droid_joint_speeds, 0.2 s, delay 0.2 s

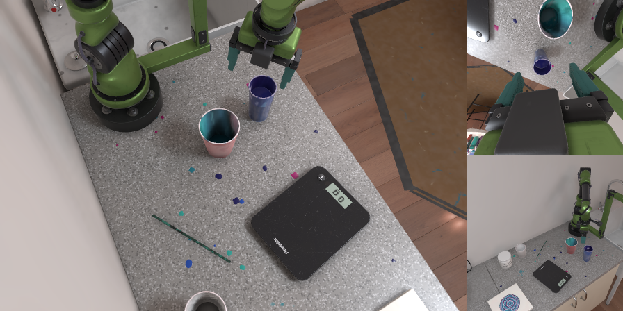R joints -33 1 16 109 -24 90 66, 198 244 229, -11 -3 -99, -70 -70 10, 94. Camera 580 -15 829, -37 21 -91, 44 90 2

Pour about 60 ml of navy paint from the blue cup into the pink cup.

[-0.37, 0.04, 0.33, 0.37, -0.62, -0.56, 0.62, 0.00]
